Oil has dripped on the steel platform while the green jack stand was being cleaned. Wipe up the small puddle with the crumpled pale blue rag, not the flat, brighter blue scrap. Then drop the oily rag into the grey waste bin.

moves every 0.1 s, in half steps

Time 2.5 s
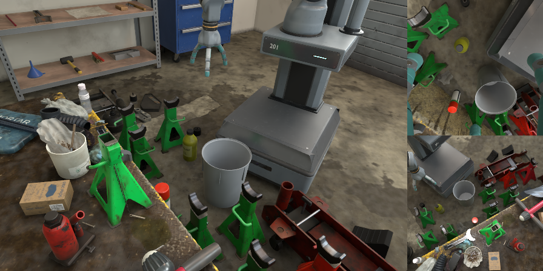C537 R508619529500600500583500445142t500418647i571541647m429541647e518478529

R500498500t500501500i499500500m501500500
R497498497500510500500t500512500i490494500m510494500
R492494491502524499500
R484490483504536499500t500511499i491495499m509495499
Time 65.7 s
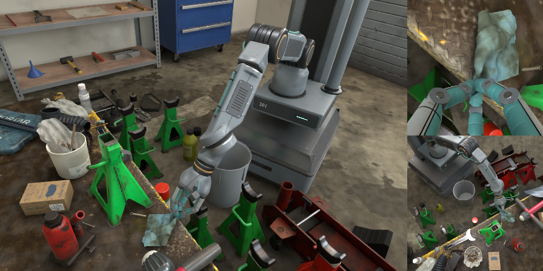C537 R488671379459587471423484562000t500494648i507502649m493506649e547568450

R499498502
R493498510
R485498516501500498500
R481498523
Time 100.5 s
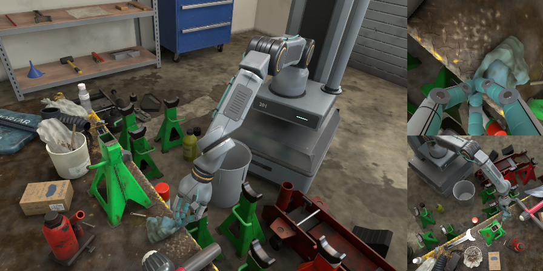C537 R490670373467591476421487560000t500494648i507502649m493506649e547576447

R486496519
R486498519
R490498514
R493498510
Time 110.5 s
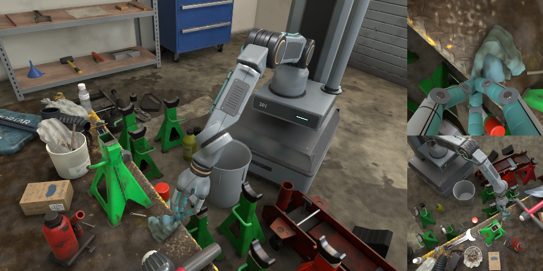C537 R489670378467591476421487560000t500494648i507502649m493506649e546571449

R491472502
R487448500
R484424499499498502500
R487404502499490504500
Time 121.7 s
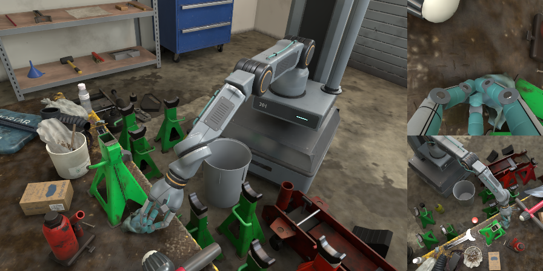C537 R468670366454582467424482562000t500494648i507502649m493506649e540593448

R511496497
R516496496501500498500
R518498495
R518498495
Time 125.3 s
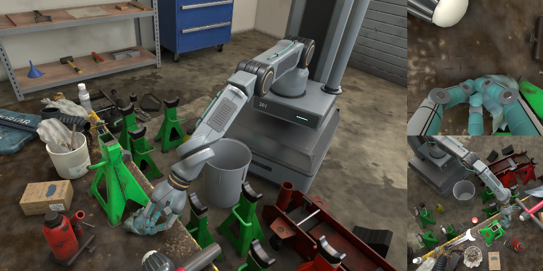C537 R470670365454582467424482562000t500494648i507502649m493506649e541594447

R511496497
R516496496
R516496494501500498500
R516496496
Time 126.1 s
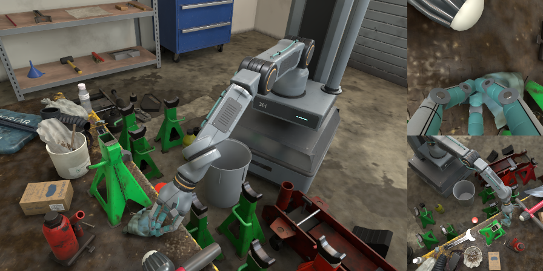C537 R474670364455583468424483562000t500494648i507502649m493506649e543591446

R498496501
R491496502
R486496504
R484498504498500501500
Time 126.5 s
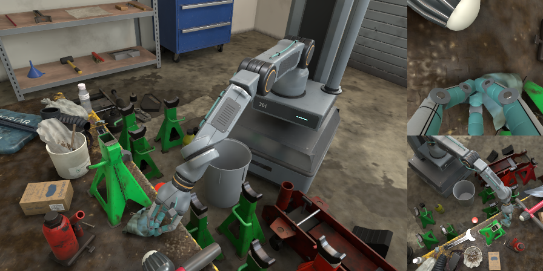C537 R473670364455583468424483562000t500494648i507502649m493506649e543592446

R484498504
R487498502
R491498503
hold
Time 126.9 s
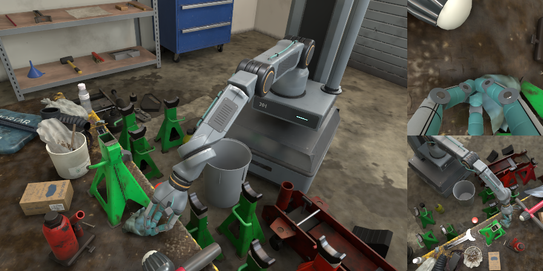C537 R471670364454582467424483562000t500494648i507502649m493506649e542593447

hold
hold
R500496500
R502496499
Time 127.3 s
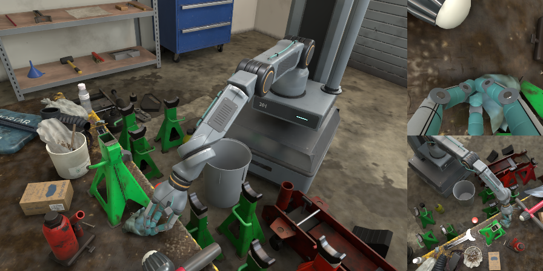C537 R471670364454582467424483562000t500494648i507502649m493506649e541593447

R505496497
R509498497
R514498494
R517498492
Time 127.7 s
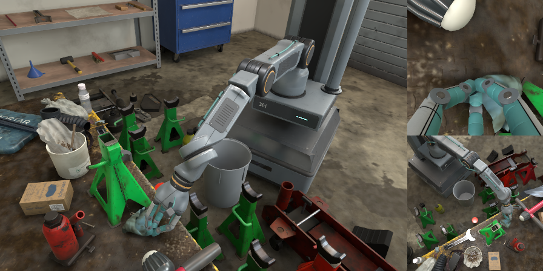C537 R472670364454582467424483562000t500494648i507502649m493506649e542593447

R519496491
R519496491
R522496490
R522496490502500499500
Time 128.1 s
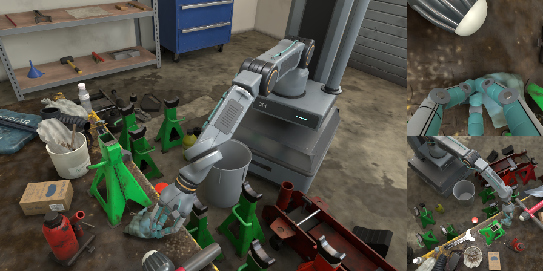C537 R475670362454582467424483562000t500494648i507502649m493506649e544592446

R520496489
R519498491
R517498492
R514498494
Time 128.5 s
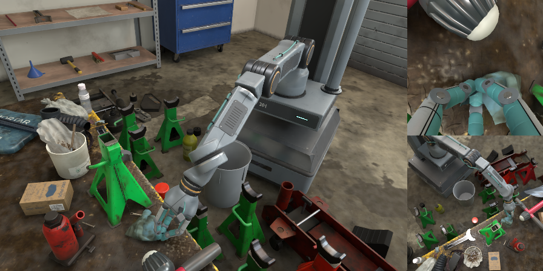C537 R479670360455583468424482562000t500494648i507502649m493506649e546592444

R509496497
R507498498
R502496501
R495498503
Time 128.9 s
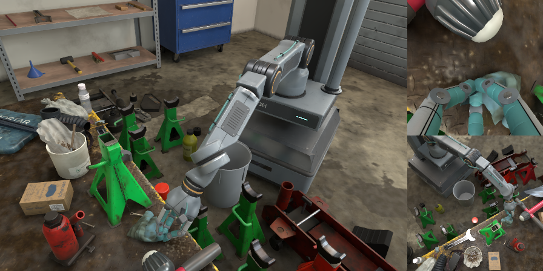C537 R480670360455583468424482562000t500494648i507502649m493506649e546592444

R488496505
R483498508
R481498509498500501500
R483498509
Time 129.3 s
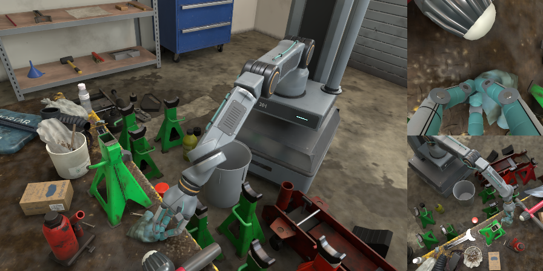C537 R477670361454583467424482562000t500494648i507502649m493506649e545593445

R485498508
R490496505
hold
R500498500
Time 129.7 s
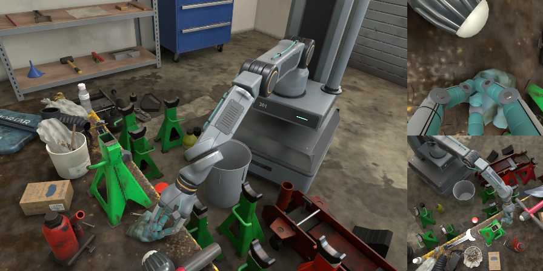C537 R475670362454582467424483562000t500494648i507502649m493506649e544593445

R504498499
R509498497
R514496496501500498500
R518496495
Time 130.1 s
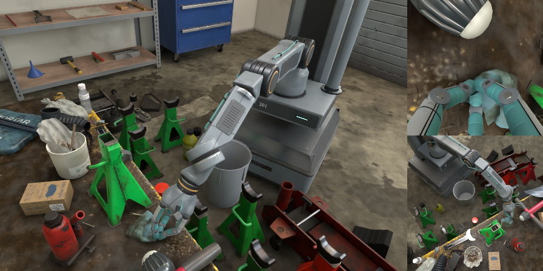C537 R477670361454583467424483562000t500494648i507502649m493506649e545593445

R521496494
R521498494
R519498493
R519496493501500498500
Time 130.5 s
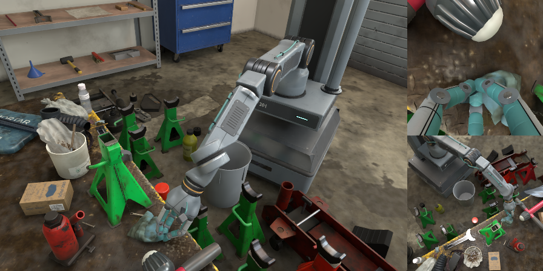C537 R480670360455583467424483562000t500494648i507502649m493506649e546591444

R516496494
R516496496
R511496497
hold
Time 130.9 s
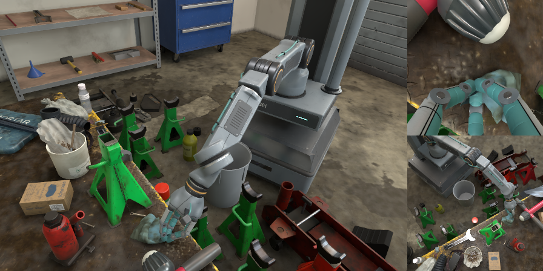C537 R482670359456583468423483562000t500494648i507502649m493506649e547591444

R502498501
R497498503
R490498505
R485498508
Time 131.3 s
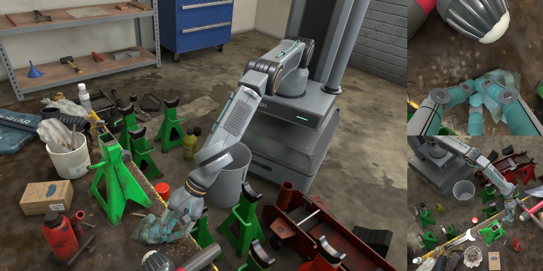C537 R482670360456584468423483562000t500494648i507502649m493506649e547591444

R483498509
R482498511
R485496510
R489496507
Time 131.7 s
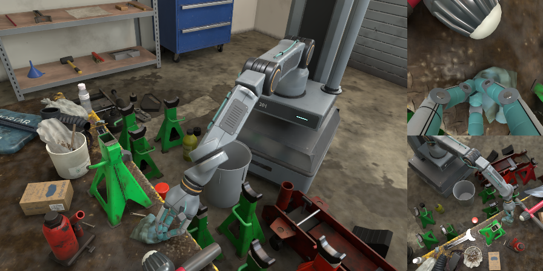C537 R479670361456584468423483562000t500494648i507502649m493506649e546591445

hold
R501498502
R506498502
R512498501502500501500
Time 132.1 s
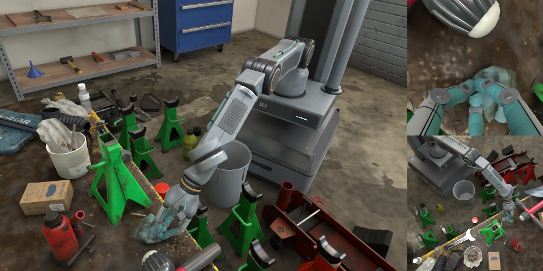C537 R479670361456584468423483562000t500494648i507502649m493506649e545590445

R516498501502500499500
R521496500
R523496500501500496500
R527496502501500496500
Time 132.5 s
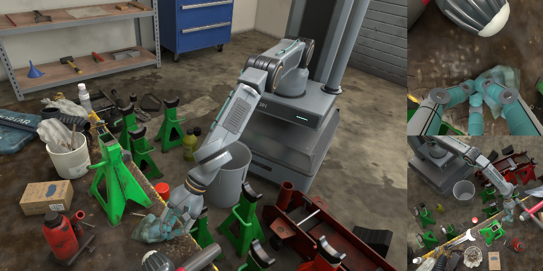C537 R482670361457584469423483562000t500494648i507502649m493506649e547588444

R527496500503500497500
R527496500503500497500
R527498500
R525498501501500496500
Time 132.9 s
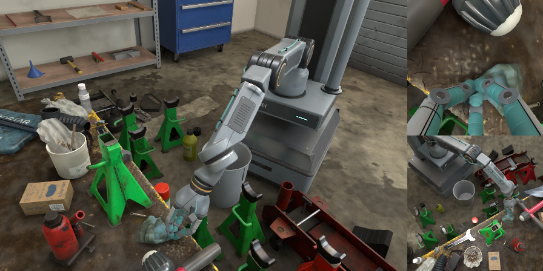C537 R487670361458586470423484562000t500494648i507502649m493506649e549586444

R521498500
R516496501
R515496500502500499500
hold
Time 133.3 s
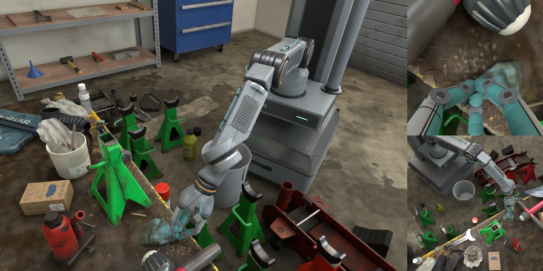C537 R490670361459586470423484561000t500494648i507502649m493506649e550584443

R503496503
R500498506
R495498511501500498500
R491498516
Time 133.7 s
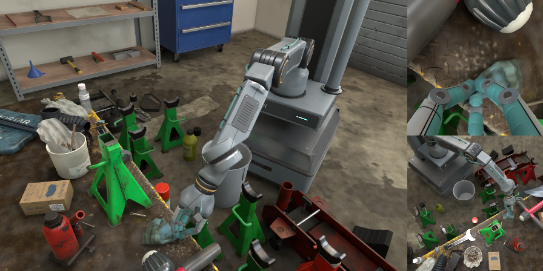C537 R490670362459587471423484561000t500494648i507502649m493506649e550583443

R489496522501500496500
R489496524
R487496523
R487498521501500498500
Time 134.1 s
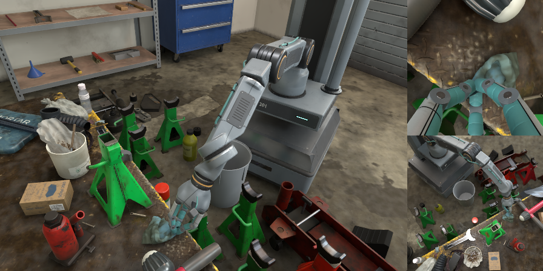C537 R488670366461587471422485561000t500494648i507502649m493506649e548581445

R491498516
R495498511
hold
R499496504
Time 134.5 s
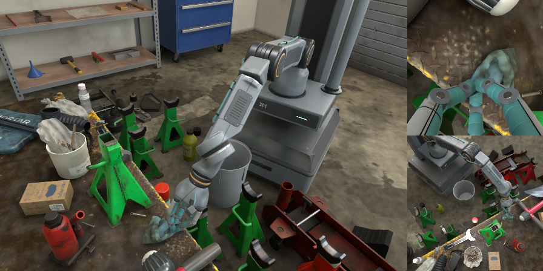C537 R487670368461588472422485561000t500494648i507502649m493506649e547580446

hold
R499496502
hold
hold
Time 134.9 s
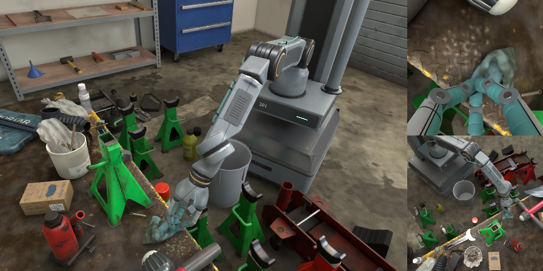C537 R487670368461588472422485561000t500494648i507502649m493506649e547579446

R501498504502500499500
R502498507
R502498513503500497500
R505498520503500497500
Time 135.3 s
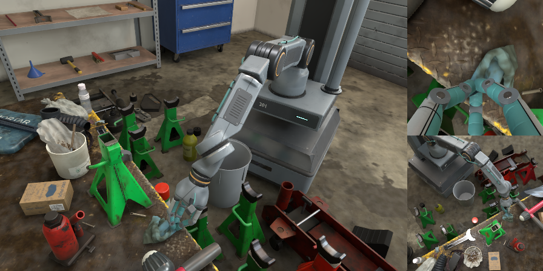C537 R487670369462589473422485561000t500494648i507502649m493506649e547579446

R507496527504500495500
R507498531504500493500
R509496534504500493500
R508496536504500493500
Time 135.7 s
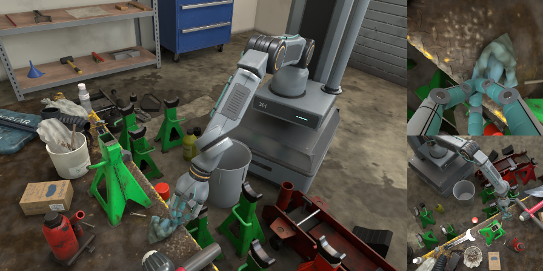C537 R488670374465590475422487561000t500494648i507502649m493506649e546575448

R509498534504500495500
R506498529
R506498523
R504498516
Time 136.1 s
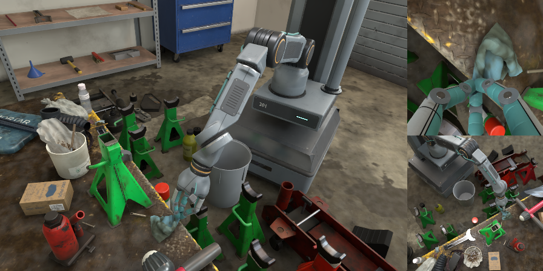C537 R489670379467591476421487560000t500494648i507502649m493506649e546571449

hold
R504498501
R507498496
R512498493
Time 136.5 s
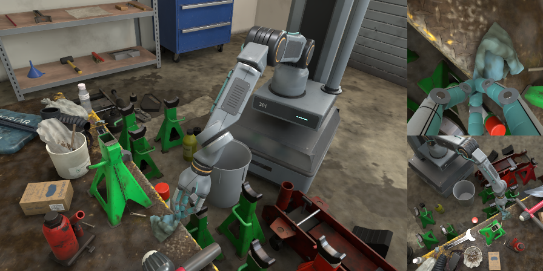C537 R490670379467591476421487561000t500494648i507502649m493506649e546570450

R515496490
R518496489
R518496489
R517498491
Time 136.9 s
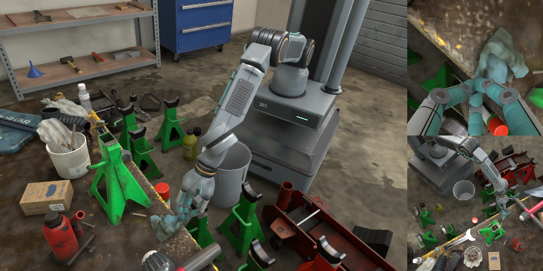C537 R493670377467591476421487561000t500494648i507502649m493506649e548570449

R512498493
R509498497
R502498501
R499498504
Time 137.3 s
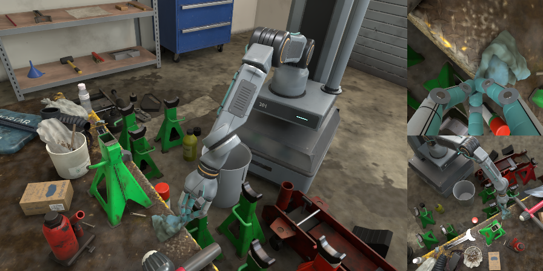C537 R494670376467591476421487560000t500494648i507502649m493506649e549570448

R491498510
R487496515
R482496520
R479496523
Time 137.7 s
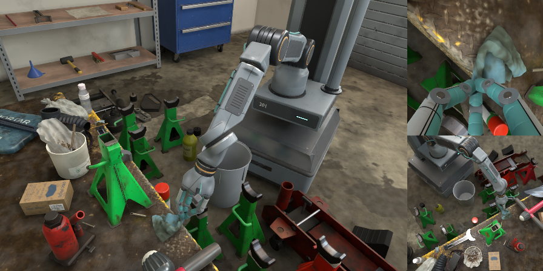C537 R492670379467591476421487561000t500494648i507502649m493506649e548569449

R479498523
R481498522
R485498516
R490498512
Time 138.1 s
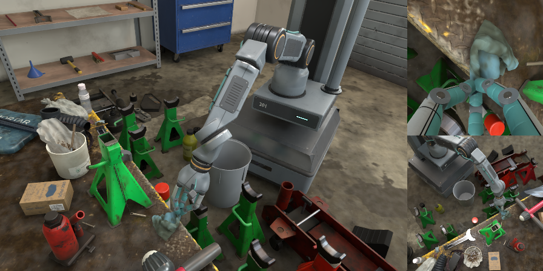C537 R489670382467591476421487561000t500494648i507502649m493506649e546568451

R496498505
R502496499
R509496492
R514496487
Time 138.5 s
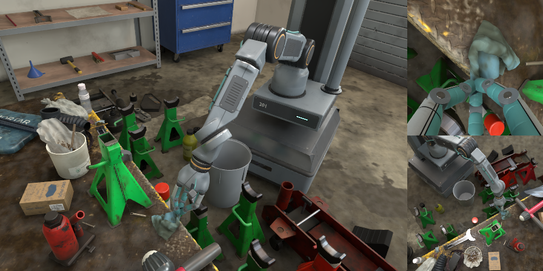C537 R489670382467591476421487560000t500494648i507502649m493506649e546568451

R519498485
R520498483
R520498483
R520498483
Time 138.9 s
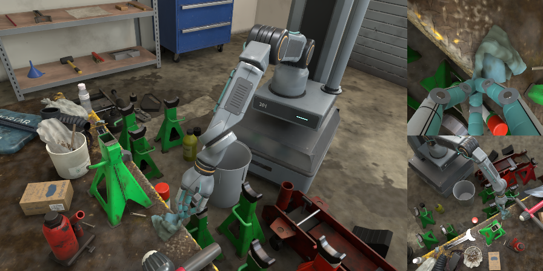C537 R493670379467591476421487561000t500494648i507502649m493506649e547568449

R517498486
R511498491
R503498497
R497498503
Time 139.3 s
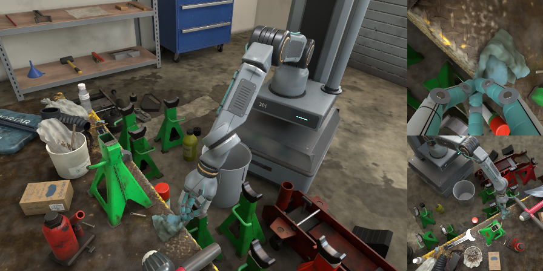C537 R494670377467591476421487560000t500494648i507502649m493506649e549569448

R491498510
R487498517
R484498520
R481496523
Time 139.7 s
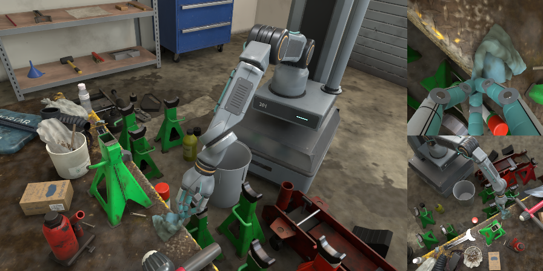C537 R492670380467591476421487561000t500494648i507502649m493506649e548568449

R479496521
R481496522
R485498516
R490498512
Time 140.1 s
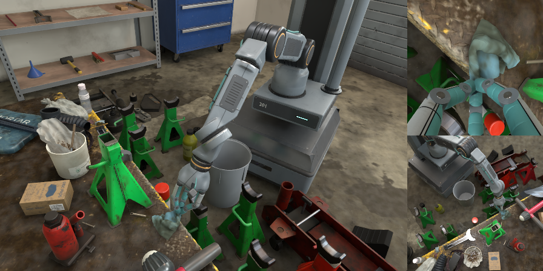C537 R489670383467591476421487560000t500494648i507502649m493506649e546567451

hold
R502496499
R509496492
R514496487
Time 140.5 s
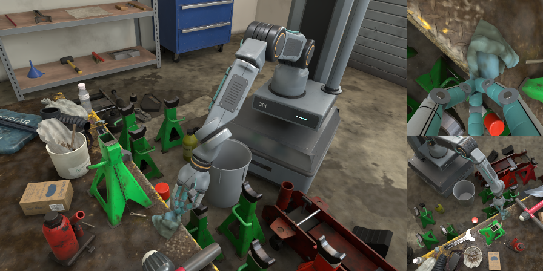C537 R489670383467591476421487560000t500494648i507502649m493506649e546567451

R517498484
R520498481
R520498481
R520498483
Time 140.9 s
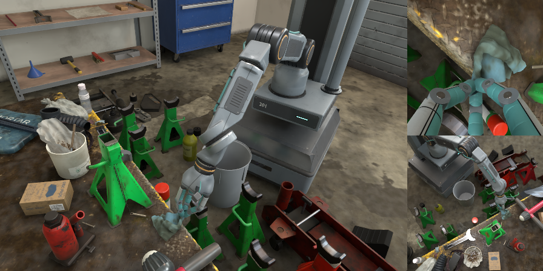C537 R493670379467591476421487561000t500494648i507502649m493506649e547568450

R515498486
R511498491
R503498497
R497498503
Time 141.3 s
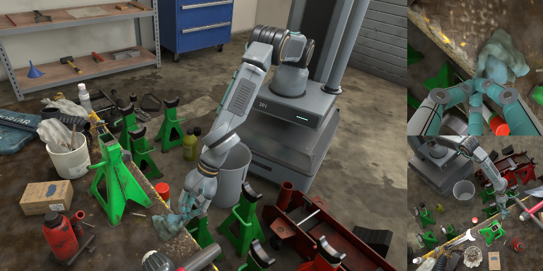C537 R494670378467591476421487561000t500494648i507502649m493506649e549568449

R491498510
R487496515
R484496518
R484496520
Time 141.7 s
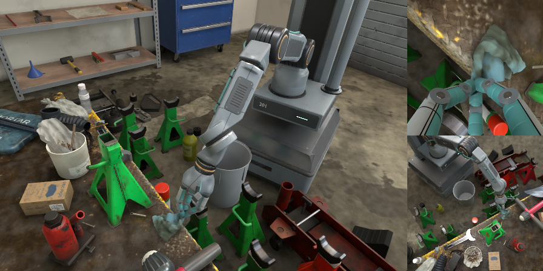C537 R492670380467591476421487561000t500494648i507502649m493506649e548568450

R484498520
R484498518
R485498514
R491498510
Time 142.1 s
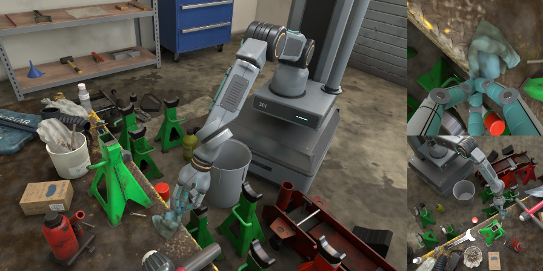C537 R490670383467591476421487560000t500494648i507502649m493506649e546567451

hold
hold
R499496502
hold
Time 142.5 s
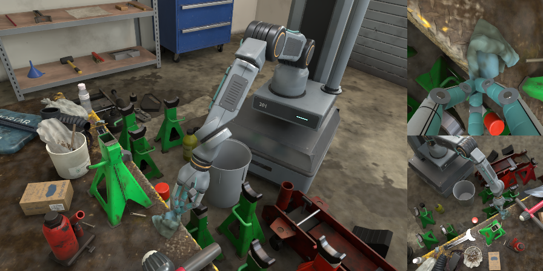C537 R489670383467591476421487560000t500494648i507502649m493506649e545567451

hold
hold
R497484497501496502500
R490468491501492504500
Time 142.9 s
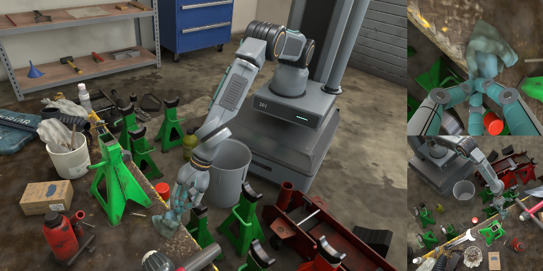C537 R489669383467591476421487560000t500494648i507502649m493506649e545566452

R482440482504486507500
R476416476505480510500
R469394470506474514500
R465384465506470516500
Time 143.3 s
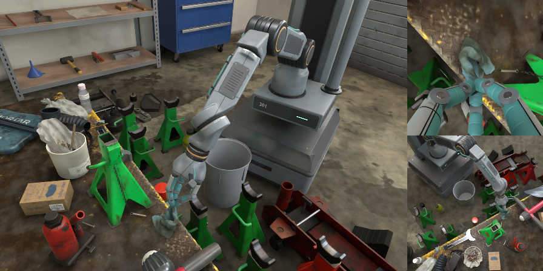C537 R485656379464590475415480550000t500494648i507502649m493506649e546563453

R450392458503472520500
R434410454500476523500
R419448451493484523500
R413488456489492522500
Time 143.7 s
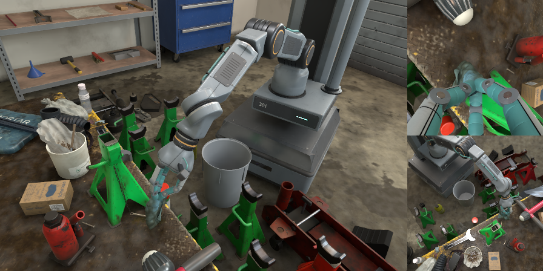C537 R474642371457585469413470539000t500494648i507502649m493506649e545565453

R425530472491498516500t500513493i483492489m517489489
R447558490493500510500t500514492i481491488m520487487
R464574502t500516491i479490486m522486485
R472578510497500503500t500514492i481491488m520487487
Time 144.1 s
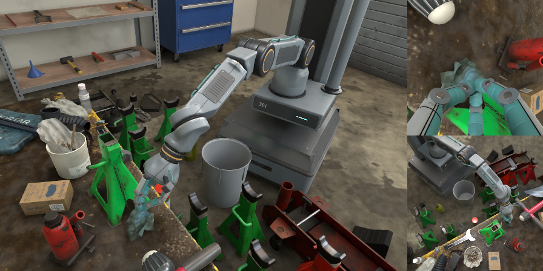C537 R464652369453581466414467539000t500494648i507502649m493506649e540578451

R474578511497500503500t500512494i484493491m516489490
R476574512
R483562508
R489550507
